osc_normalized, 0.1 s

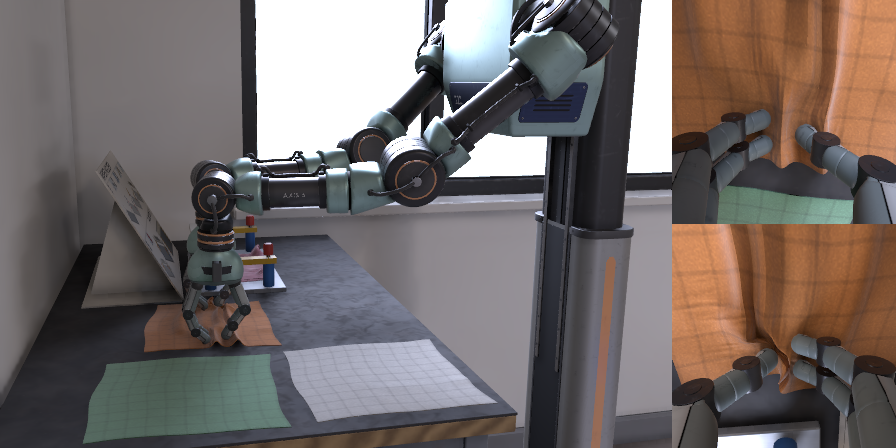R 610 -89 17, 3 4 -100, 100 1 3, 11, tips 0 -14 144, 12 14 145, -12 14 145. L 609 89 17, 2 -4 -100, -100 -1 -2, 18, tips 0 18 144, 12 -19 146, -12 -17 146. Base. Camera 650 1231 426, -21 -96 -19, -98 21 1

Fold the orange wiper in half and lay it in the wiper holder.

[0.000, 0.000, 0.000, 0.000, 0.000, 0.000, 0.86, 0.000, 0.009, -0.001, 0.000, -0.008, -0.001, 0.000, 0.000, 0.000, 0.000, 0.000, 0.000, 0.000, 0.000, 0.000, 0.56, 0.000, 0.011, 0.007, 0.000, 0.000, 0.000, 0.000, 0.000, 0.000, 0.000, 0.000, 0.000]
